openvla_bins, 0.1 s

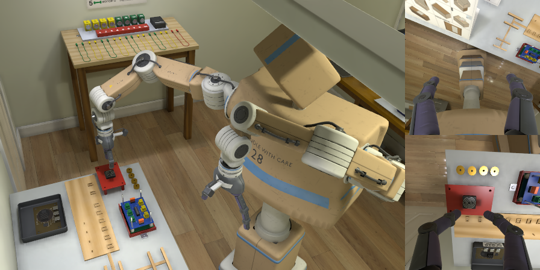R -376 105 1678, -5 78 62, 41 59 -70, 43, tips 0 -30 146, 0 29 146. L 61 203 1132, -5 78 62, -74 -45 50, 126, tips 0 75 146, 0 -74 147. Base. Camera 2095, 5 -78 -62

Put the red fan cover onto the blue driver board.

127 127 129 128 128 128 87 128 128 128 128 128 128 128 128 128 128 128 128 255 128 128 128 128 128 128 128 128 128
